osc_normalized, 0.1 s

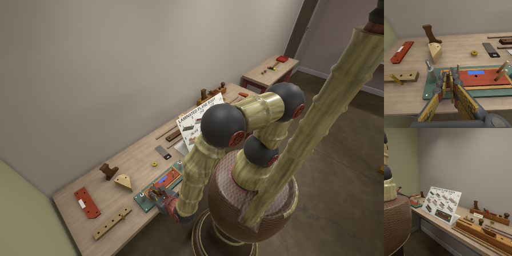R 418 251 68, 81 -18 -56, -22 -98 -1, 6. Base. Camera 50 516 914, 36 -63 -69, -86 -51 2

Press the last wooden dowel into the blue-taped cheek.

[0.000, 0.000, 0.003, 0.000, 0.000, 0.000, 0.71, 0.000, 0.000, 0.000]
